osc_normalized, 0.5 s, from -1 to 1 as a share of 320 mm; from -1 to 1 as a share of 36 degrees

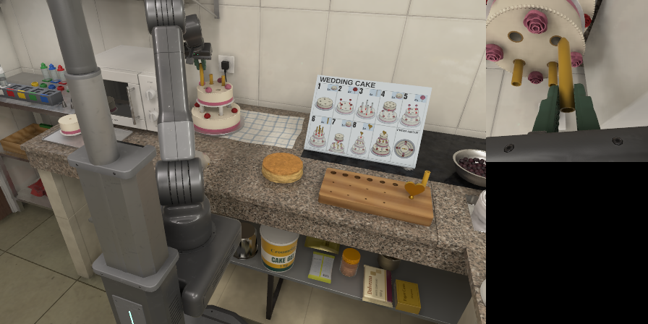R 719 262 280, 55 15 -82, -26 97 0, 15. Base. Camera -577 -417 743, 78 30 -54, 35 -94 -1

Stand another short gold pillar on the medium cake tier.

[0.050, -0.017, -0.154, 0.000, 0.000, 0.000, 0.80, 0.000, 0.000, 0.000]
